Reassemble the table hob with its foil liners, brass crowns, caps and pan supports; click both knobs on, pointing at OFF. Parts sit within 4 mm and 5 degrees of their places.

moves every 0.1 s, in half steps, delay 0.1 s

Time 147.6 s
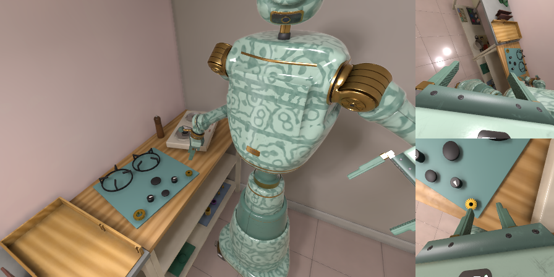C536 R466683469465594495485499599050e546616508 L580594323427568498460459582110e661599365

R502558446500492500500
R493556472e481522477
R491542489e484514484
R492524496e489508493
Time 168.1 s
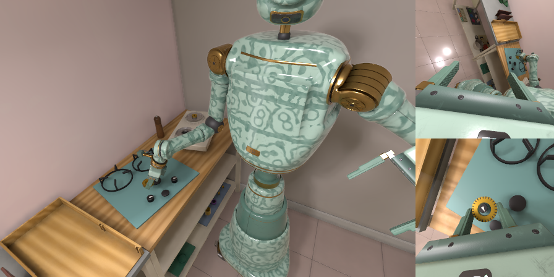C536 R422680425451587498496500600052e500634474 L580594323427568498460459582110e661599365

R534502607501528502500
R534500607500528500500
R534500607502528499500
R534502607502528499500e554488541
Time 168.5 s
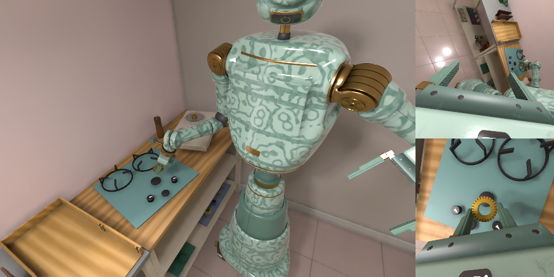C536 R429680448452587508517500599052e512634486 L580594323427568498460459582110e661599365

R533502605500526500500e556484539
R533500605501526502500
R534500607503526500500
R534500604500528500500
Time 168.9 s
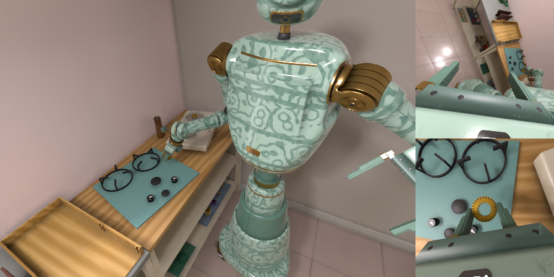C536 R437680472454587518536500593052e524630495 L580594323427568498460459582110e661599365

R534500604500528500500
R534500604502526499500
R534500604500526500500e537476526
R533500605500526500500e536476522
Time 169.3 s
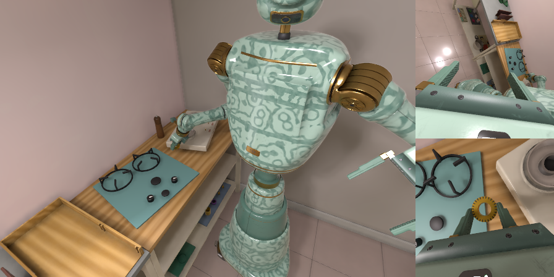C536 R444680495459587526554500584052e533625503 L580594323427568498460459582110e661599365

R533498605502526499500
R533498603502526499500
R533500600501526502500
R531502594501522502500
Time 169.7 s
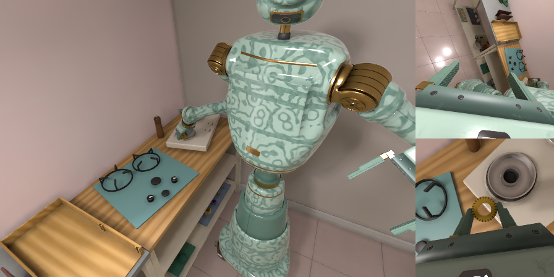C536 R451680518465587534570500572052e540619509 L580594323427568498460459582110e661599365

R525506578500516500500
R520510562502512499500e506488511
R513510541e504494505
R509508524
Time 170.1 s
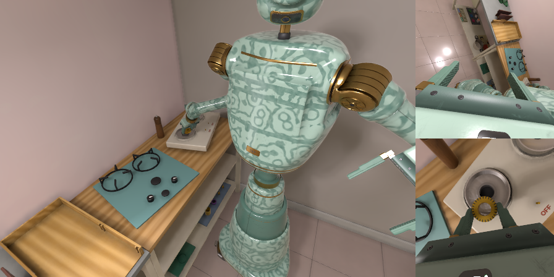C536 R456682534469587538578499563052e542614514 L580594323427568498460459582110e661599365

R503504510500500500500
hold
R500500500
hold
hold
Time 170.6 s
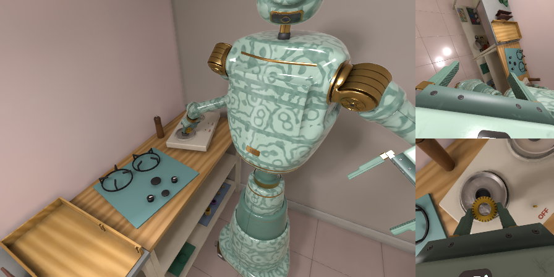C536 R457683536470587538578499563052e543614515 L580594323427568498460459582110e661599365

hold
R495500507
R486504514
R476508525
R474510532
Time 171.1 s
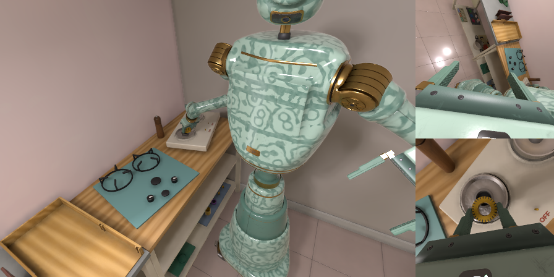C536 R455684538470587538578499563052e541614516 L580594323427568498460459582110e661599365

R479516525
R487520516
R495518507
R498514501
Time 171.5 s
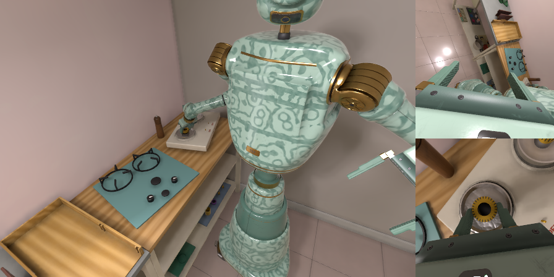C536 R451688543470587538578499563052e535614518 L580594323427568498460459582110e661599365

R502514499
R500512497
hold
hold
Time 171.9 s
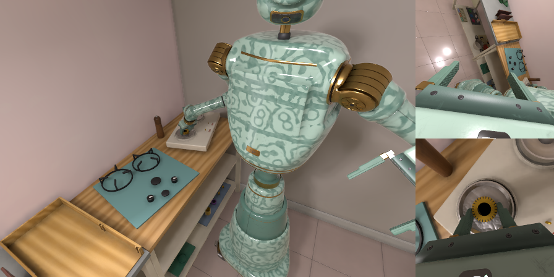C536 R451690543469587538577499563052e534615518 L580594323427568498460459582110e661599365

hold
R500502500500500500513
hold
hold
R500500500
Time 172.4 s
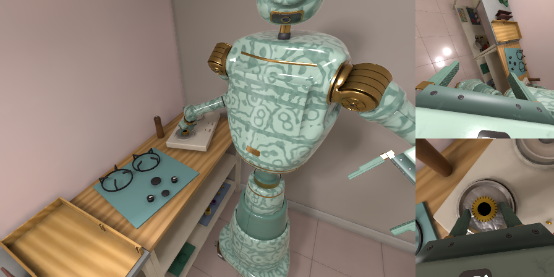C536 R451691543469587539577499563065e534615518 L580594323427568498460459582110e661599365

hold
hold
R505488496e509502495
R508474488
R512460467499494498500
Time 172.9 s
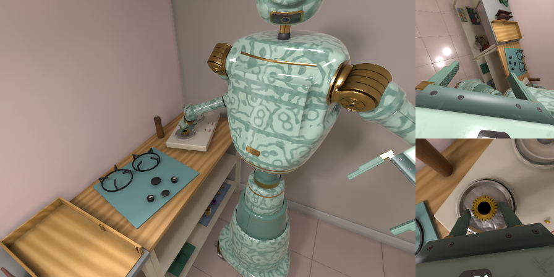C536 R452689542469587538578499563065e535615517 L579594323427568498460459582110e661599365

R512454446499486498500
R503468425499476498500
R493488410497468497487
R485496403497464497500e499504496
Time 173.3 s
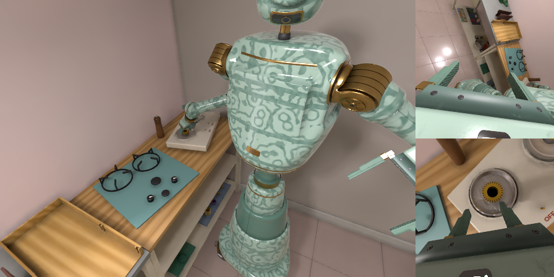C536 R453681529466588533568499573065e541613517 L580594323427568498460459582110e661599365

R485498403497462497500e493506495
R486500402496462495500e489506499
R488498404496462495500
R488498404497464497500
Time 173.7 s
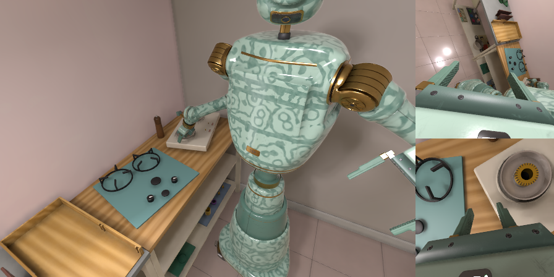C536 R450681507460589521545499589052e539614516 L580594323427568498460459582110e661599365

R486498405497464497500
R486500405497462497500e466516497
R488498404497462497500e462520492
R488498404499464496500e457522489
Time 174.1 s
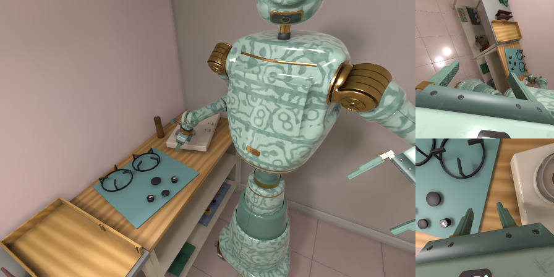C536 R447681486458591508518499598052e533617516 L580594323427568498460459582110e661599365

R486498405499464496500e450522487
R486498405499462496500e448522484
R488498404499462496500e445522478
R488498404499464496500e443522472
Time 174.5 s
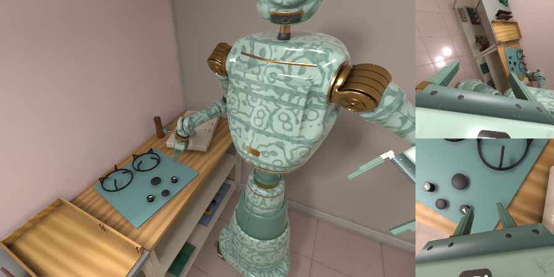C536 R445681465461592497490499599052e523622513 L580594323427568498460459582110e661599365

R488500404499464496500e440522469
R488504401501464494500e438522460
R486512402502466496500e441522450
R489534408500476497500e454522445
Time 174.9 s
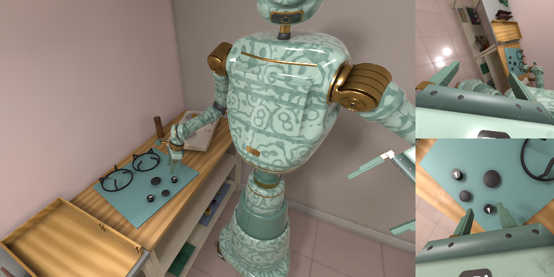C536 R442681443466593488463499593052e510627505 L580594323427568498460459582110e661599365

R489556421499486498500e467520444
R489562446e477514454
R489558471
R490544485
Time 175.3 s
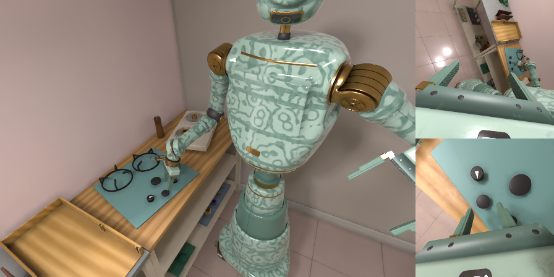C536 R439693429468594485455499589052e502631493 L580594323427568498460459582110e661599365

R493528495
R497512500
hold
hold
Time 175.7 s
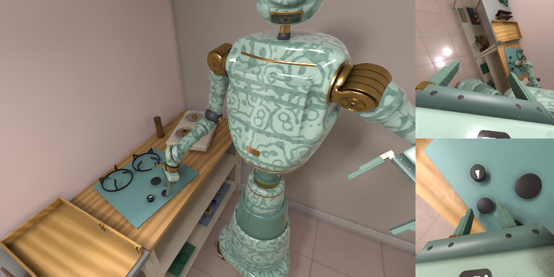C536 R438698427468594485455499589052e499632491 L580594323427568498460459582110e661599365

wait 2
R497510500
R494520499
R493522498
R495518497
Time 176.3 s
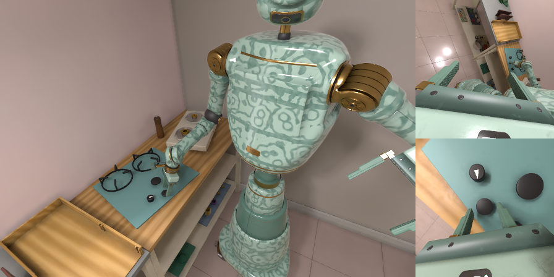C536 R437701427468594485455499589052e499632490 L580594323427568498460459582110e661599365

R497510497
hold
hold
R500498500500498500460
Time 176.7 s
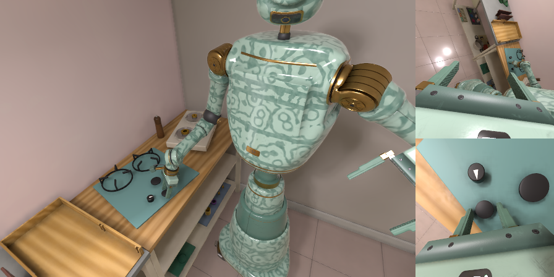C536 R436703427468594485455499589052e498632489 L580594323427568498460459582110e661599365

R500500500500498500460
R500500500500500500462
hold
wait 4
R500488500
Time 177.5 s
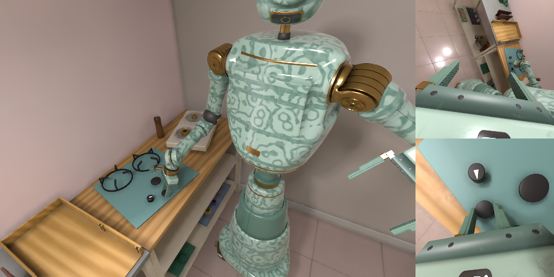C536 R436703427468594485454499589038e497632489 L580594323427568498460459582110e661599365

R500470500
R500446503e509500508
R499426506500502500500e513500510
R504420520500508500500e517498517
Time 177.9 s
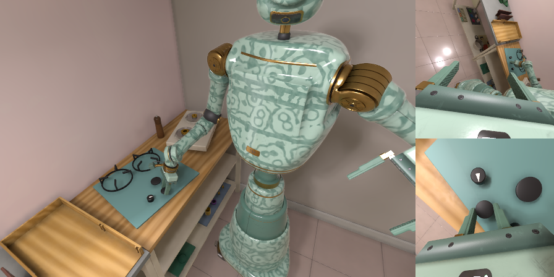C536 R436697427468594484454499589038e498632490 L579594323427568498460459582110e661599365

R507424543500514500500e524496526
R512450571500522500500e538492539
R517476592502528499500e548486549
R519492604502532499500e553482552
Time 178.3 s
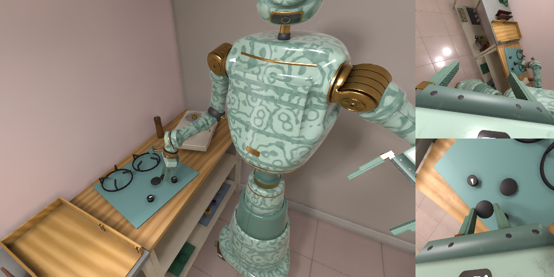C536 R438682436467593487464500593038e504631496 L580594323427568498460459582110e661599365

R518498607500534500500e556478549
R518500607500534500500e555476545
R518500607501532502500e553474542
R518500607503532500500e549472537
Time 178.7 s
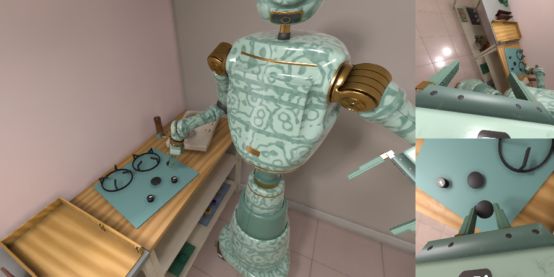C536 R442680459465594495488500599038e516626508 L580594323427568498460459582110e661599365

R519500604502534499500e547470531
R519500604500534500500e547470529
R520500606500532500500e544472525
R520500606502532499500
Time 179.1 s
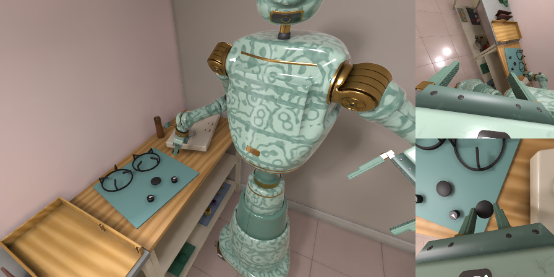C536 R446680482465594504513500599038e527619515 L580594323427568498460459582110e661599365

R519498604503532500500
R519498604501532502500
R519500604500534500500e529476513
R520500606500534500500e523480509
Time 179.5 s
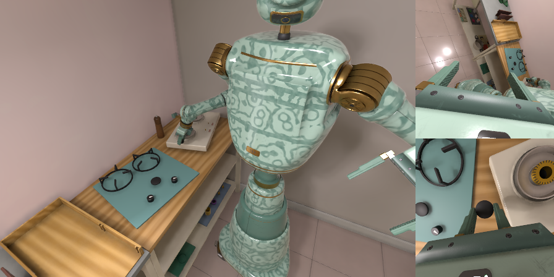C536 R450680502467594512534500594038e535612521 L580594323427568498460459582110e661599365

R519498604502532499500e517480512
R519498604502532499500e512482511
R519500604500532500500e507484512
R519500604501532502500e503486513
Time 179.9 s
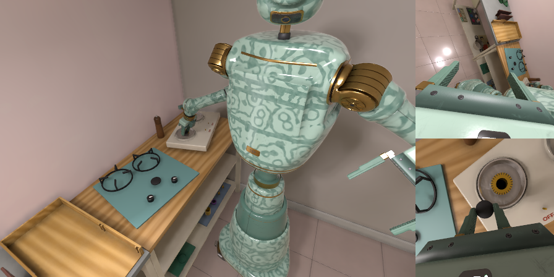C536 R454680528472594521559499581037e539608523 L580594323427568498460459582110e661599365

R519498604503534500500e497488513
R519498604502534499500e492488515
R519498604500532500500e487488516
R519498604500532500500e483488517
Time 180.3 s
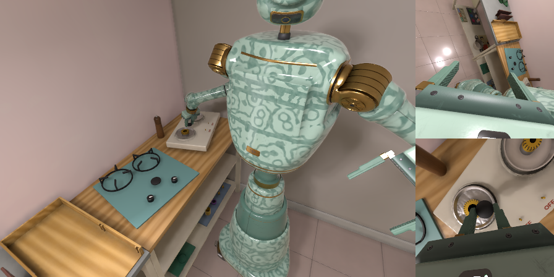C536 R459680551478594527577499563037e538605526 L580594323427568498460459582110e661599365

R520498603502532499500e477492516
R518498597503530500500
R515500587501526502500
R512502574500518500500
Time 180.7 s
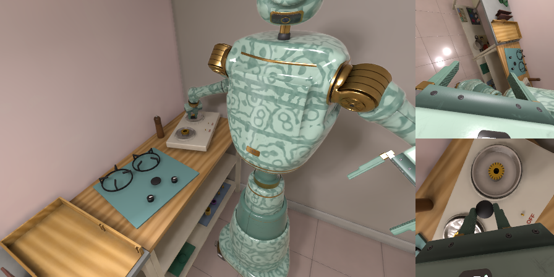C536 R463680574485594532590499543037e533603530 L580594323427568498460459582110e661599365

R510504559502512499500
R508506540502506499500
R504504523
R500500510
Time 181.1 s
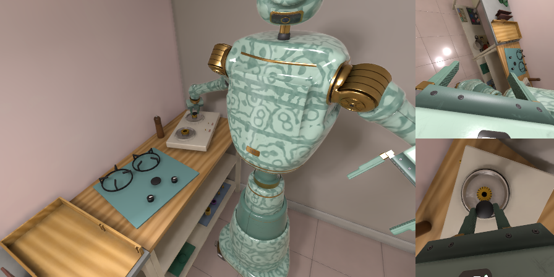C536 R465681587489594533594499533037e527601533 L580594323427568498460459582110e661599365

R501500502
hold
R500500500
hold
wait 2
